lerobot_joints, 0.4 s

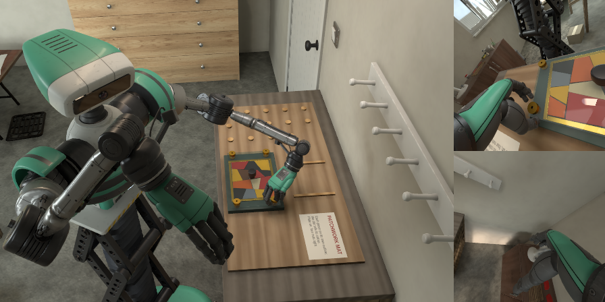R joints 120 43 -66 65 -103 106 -161, 508 -305 690, 0 0 -100, 100 0 0, 96, tips 15 -12 123, 21 106 124, 4 106 125, -13 107 122, -28 104 102. L joints 34 51 -41 60 97 -94 -119, 393 378 64, -2 -3 -100, 40 91 -3, 41, tips 15 -19 124, 24 -75 125, 6 -75 125, -10 -40 66, -21 -39 59. Torso joints 441. Base. Camera 797 -716 1319, -36 66 -66, 89 45 -4
{"right_j1.pos": 120.4, "right_j2.pos": 42.6, "right_j3.pos": -65.7, "right_j4.pos": 65.0, "right_j5.pos": -103.3, "right_j6.pos": 105.7, "right_j7.pos": -160.6, "right_grip.pos": 100, "right_thumb_x.pos": 14.9, "right_thumb_y.pos": -12.1, "right_thumb_z.pos": 123.1, "right_index_x.pos": 21.1, "right_index_y.pos": 105.7, "right_index_z.pos": 124.2, "right_middle_x.pos": 3.9, "right_middle_y.pos": 106.3, "right_middle_z.pos": 125.3, "right_ring_x.pos": -12.5, "right_ring_y.pos": 106.7, "right_ring_z.pos": 121.6, "right_little_x.pos": -28.1, "right_little_y.pos": 104.4, "right_little_z.pos": 102.2, "left_j1.pos": 34.4, "left_j2.pos": 51.0, "left_j3.pos": -41.2, "left_j4.pos": 59.7, "left_j5.pos": 96.6, "left_j6.pos": -93.8, "left_j7.pos": -119.3, "left_grip.pos": 43, "left_thumb_x.pos": 15.4, "left_thumb_y.pos": -18.8, "left_thumb_z.pos": 123.9, "left_index_x.pos": 24.1, "left_index_y.pos": -75.2, "left_index_z.pos": 125.2, "left_middle_x.pos": 6.1, "left_middle_y.pos": -75.2, "left_middle_z.pos": 124.7, "left_ring_x.pos": -9.8, "left_ring_y.pos": -40.2, "left_ring_z.pos": 65.6, "left_little_x.pos": -21.0, "left_little_y.pos": -39.2, "left_little_z.pos": 59.2, "t1.pos": 440.8, "forward.pos": 0.0, "left.pos": 0.0, "turn_left.pos": 0.0}

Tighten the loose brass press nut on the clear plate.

{"right_j1.pos": 120.6, "right_j2.pos": 42.5, "right_j3.pos": -65.6, "right_j4.pos": 64.9, "right_j5.pos": -103.3, "right_j6.pos": 105.8, "right_j7.pos": -160.6, "right_grip.pos": 100, "right_thumb_x.pos": 14.9, "right_thumb_y.pos": -12.0, "right_thumb_z.pos": 123.1, "right_index_x.pos": 21.1, "right_index_y.pos": 105.6, "right_index_z.pos": 124.3, "right_middle_x.pos": 3.9, "right_middle_y.pos": 106.3, "right_middle_z.pos": 125.3, "right_ring_x.pos": -12.6, "right_ring_y.pos": 106.7, "right_ring_z.pos": 121.6, "right_little_x.pos": -28.2, "right_little_y.pos": 104.3, "right_little_z.pos": 102.2, "left_j1.pos": 33.0, "left_j2.pos": 59.3, "left_j3.pos": -40.7, "left_j4.pos": 74.0, "left_j5.pos": 101.8, "left_j6.pos": -94.1, "left_j7.pos": -110.7, "left_grip.pos": 46, "left_thumb_x.pos": 15.5, "left_thumb_y.pos": -17.2, "left_thumb_z.pos": 123.9, "left_index_x.pos": 24.1, "left_index_y.pos": -76.7, "left_index_z.pos": 125.1, "left_middle_x.pos": 6.0, "left_middle_y.pos": -76.4, "left_middle_z.pos": 124.7, "left_ring_x.pos": -9.9, "left_ring_y.pos": -40.2, "left_ring_z.pos": 65.5, "left_little_x.pos": -21.4, "left_little_y.pos": -39.2, "left_little_z.pos": 58.6, "t1.pos": 439.7, "forward.pos": 0.1, "left.pos": -0.1, "turn_left.pos": 0.0}
